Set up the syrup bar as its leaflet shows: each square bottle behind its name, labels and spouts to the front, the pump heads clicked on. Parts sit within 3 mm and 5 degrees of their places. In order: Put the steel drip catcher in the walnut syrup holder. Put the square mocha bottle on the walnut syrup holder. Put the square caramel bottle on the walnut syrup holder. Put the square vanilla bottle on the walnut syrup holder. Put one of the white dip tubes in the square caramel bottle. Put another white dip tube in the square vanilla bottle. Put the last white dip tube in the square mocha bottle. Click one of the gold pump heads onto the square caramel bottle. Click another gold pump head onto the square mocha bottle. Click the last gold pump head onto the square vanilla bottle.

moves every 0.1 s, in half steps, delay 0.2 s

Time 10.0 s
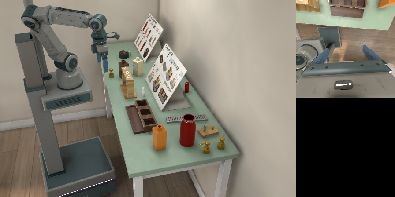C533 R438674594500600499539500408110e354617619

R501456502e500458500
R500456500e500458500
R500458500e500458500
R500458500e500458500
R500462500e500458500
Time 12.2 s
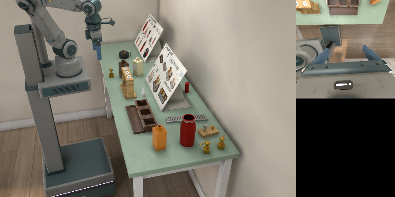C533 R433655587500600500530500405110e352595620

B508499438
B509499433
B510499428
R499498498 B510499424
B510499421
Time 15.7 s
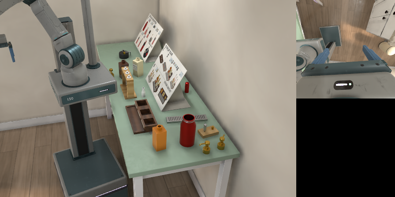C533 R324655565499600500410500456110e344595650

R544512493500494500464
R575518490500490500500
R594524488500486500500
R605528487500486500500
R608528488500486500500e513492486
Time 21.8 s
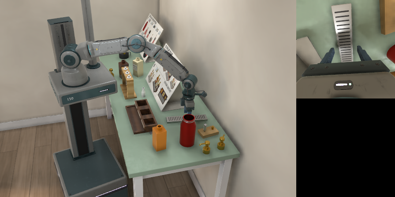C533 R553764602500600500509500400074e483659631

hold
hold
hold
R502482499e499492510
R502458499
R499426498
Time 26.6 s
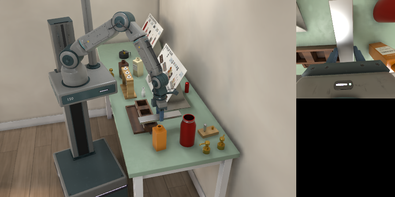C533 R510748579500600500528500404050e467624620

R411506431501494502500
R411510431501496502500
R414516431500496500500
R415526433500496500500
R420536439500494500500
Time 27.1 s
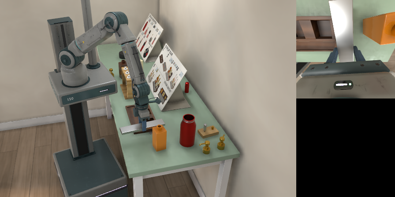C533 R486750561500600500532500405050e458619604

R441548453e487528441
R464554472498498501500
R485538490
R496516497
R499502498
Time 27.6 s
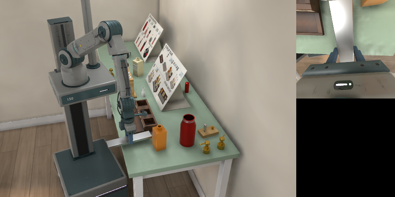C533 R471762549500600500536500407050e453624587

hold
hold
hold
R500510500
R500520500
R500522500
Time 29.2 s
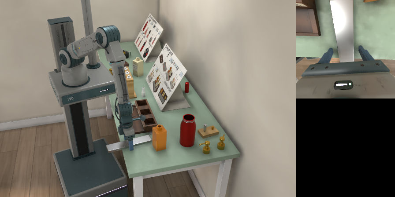C533 R470767549505600502536500407084e449628579

R490490494515500462500
R488490495515500462500
R488490495513500463500
R488492495513500463500
R488494495515500462500e363566453
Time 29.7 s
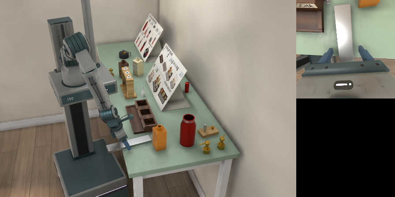C533 R468765548535593514536500407084e415630556

R488496495515500462500e375574465
R488498495515500462500e382582474
R487498493515500462500e386586484
R487498493515500462500
R488500495514500464500
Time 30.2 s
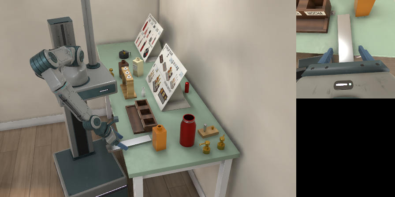C533 R465764547563574524536500407084e381647545

R488502495514500464500
R488506495513500463500
R489506497515500462500
R491508496516500463500
R491508496514500464500
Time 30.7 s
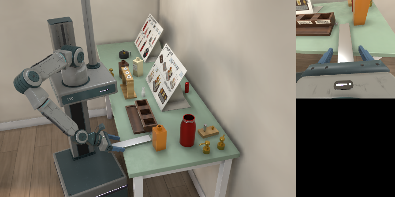C533 R461764545583545532536500407084e359670545

R492508498514500464500
R492508498513500465500
R494508497511500471500
R496506497508500477500
R498504501505500488500
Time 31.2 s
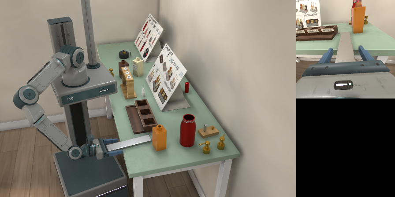C533 R459766544592512536537500407084e352694549

R500502500502502495500
R500500500
R500500500502500499500
hold
hold
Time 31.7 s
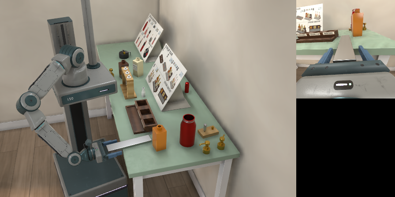C533 R458767544593500536536499407084e351702551

R499496503
R499492503498500501460
R499494503498500501460
R498498501500500500460
R500500500502500499460
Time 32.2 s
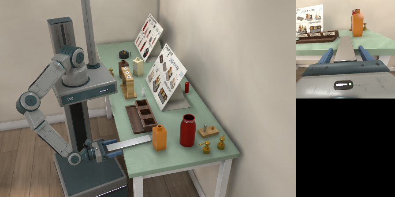C533 R458766544593500536536500407073e351702551

R500498500500500500490
R500490500500500500490
R500478500500500500490
R500462500e494466494
R500452500e491464496
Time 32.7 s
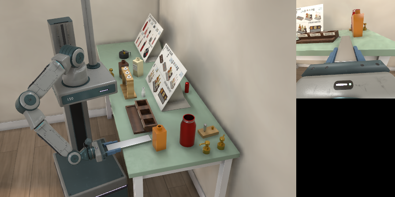C533 R458765544593500536536500407050e350701551

R501456502e490470499
R500466500504500500500
R500480500522500506500
R500492500546500516500
R501500502572498526500
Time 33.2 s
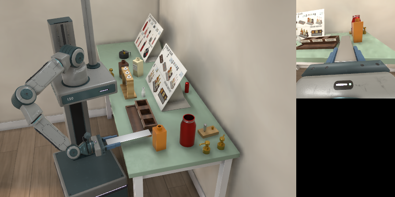C533 R458756544593500536536501407050e348693550

R500500500590498534500
R500498500601500537500
R500498500602500539500
R501500502603498541500e551460481
R502500499605498540500
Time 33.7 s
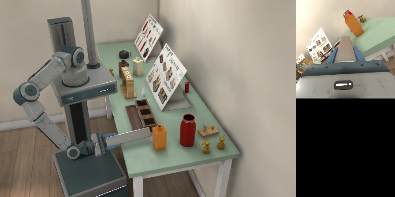C533 R458755544593500536527566430050e355685546

R502498499605500540500
R500498500605500540500
R499498503605500540500
R501500502604498538500
R500500500602498539500
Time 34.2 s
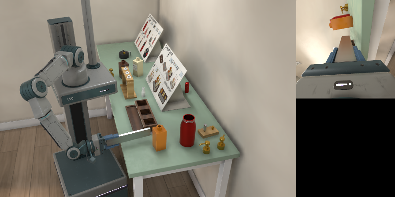C533 R458755544593500536494598517050e368677542

R500500500600500540500
R501498502593500535500
R501498502583500529500
R500500500567500525500
R500500500549500518500
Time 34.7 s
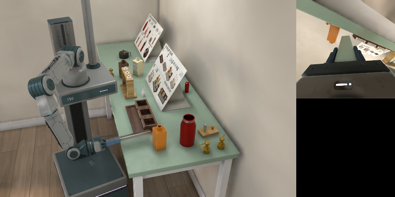C533 R458755545593500536467540586050e378672540

R500508500526500510500
R500518500
R500528500502500499500
R500532500
R500524500
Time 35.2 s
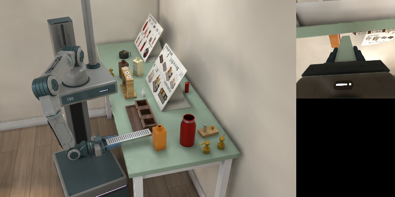C533 R458757544593500536464500593050e381673540

R500514500500500500500
hold
hold
hold
R500510500
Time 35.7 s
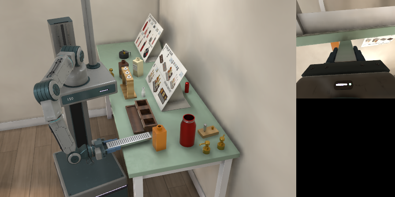C533 R458762544593500536464500593050e382678540

R501522502
R499524503
R498518501500500500530
R500510500
hold
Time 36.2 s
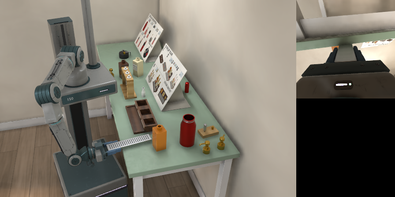C533 R458766545593500536464500593050e382682540

hold
hold
R500498500498500508500
R503496501494500515500
R505492502490500524500e527436499
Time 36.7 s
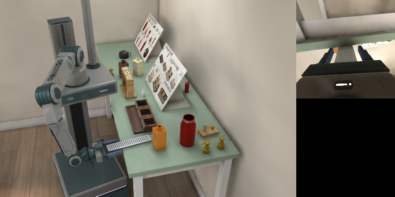C533 R458767545593500536464500593080e383683540

R506490503488500532500e533416502
R509488504486500536500
R509490504486500536500
R509492504486500536500
R510494506487500537500
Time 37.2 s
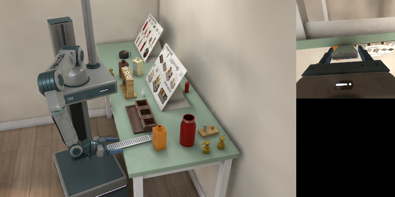C533 R460765545590527535464500593080e388666540

R512496505487500537500
R513496507486498536500
R515498506486498536500
R513498507487500537500
R513500507487500537500
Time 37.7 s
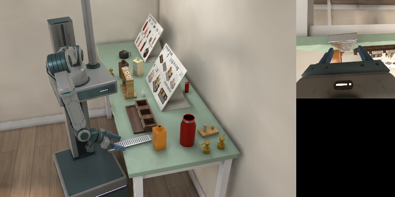C533 R463763546575559529464500593080e400646545

R515500506484500537500
R515502506484500537500
R513502507487500537500
R513504507487500537500
R513506507486500536500
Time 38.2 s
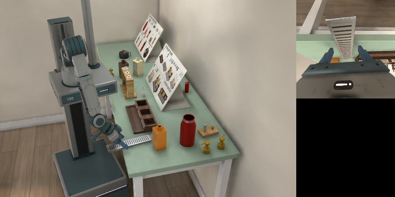C533 R467764548551584520464500593080e417632556

R512508505486500536500
R512508505487500537500
R512510505485500538500
R510510506486500536500
R507508505489500529500
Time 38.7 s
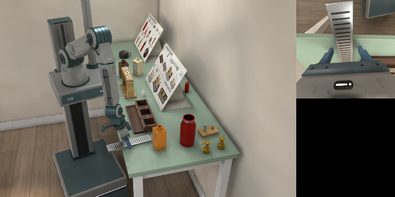C533 R470765549520598509464499593080e442627574

R504508503489500522500
R502506499493500513500
R500502500
R500500500499500503500
hold
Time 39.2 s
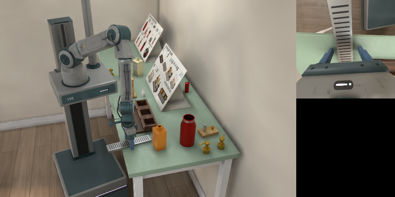C533 R471767550501600500464500593080e462632593

hold
hold
hold
hold
R496500497502498499500
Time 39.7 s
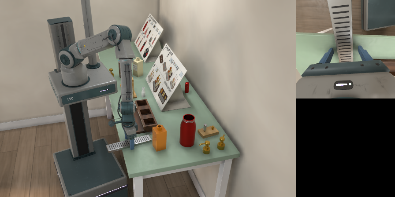C533 R471767550500600500464500593080e463632594

R492498493502498499460
R494498494502500499460
R499500498500500500460
R500500500500500500490
R500496500500500500490
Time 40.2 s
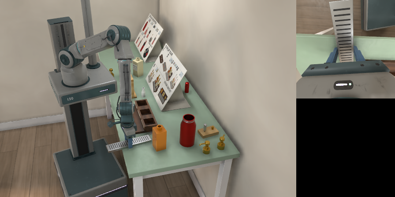C533 R470767549500600501464499593050e462632592

R500484500500498500490
R501466502500492500500
R502448503500480500500
R506440506500470500500
R514442513500466500500
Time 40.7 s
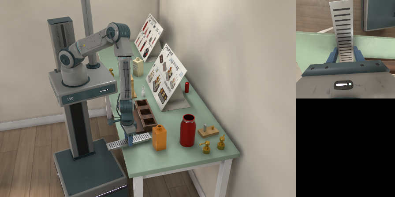C533 R470762549500600501459500591050e461630594

R523448524500464500500
R529464536500464500500
R532478549500464500500
R525488557500464500500
R518488561500462500500
